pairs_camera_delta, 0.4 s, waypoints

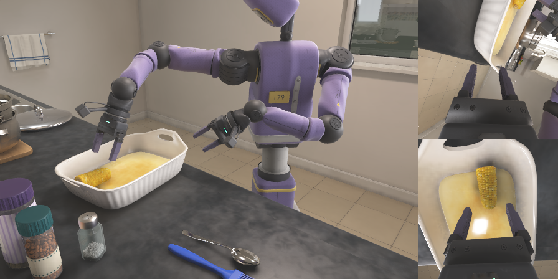R -283 34 861, -31 95 6, -81 -30 51, 62. L -21 6 935, -83 48 30, -55 -79 -26, 40. Camera 1366, -1 -92 -38

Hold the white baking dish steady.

R: position x=+0 y=+0 z=+0 | L: position x=-15 y=+9 z=+5 rotation rx=+0.0 ry=+0.1 rz=+0.0
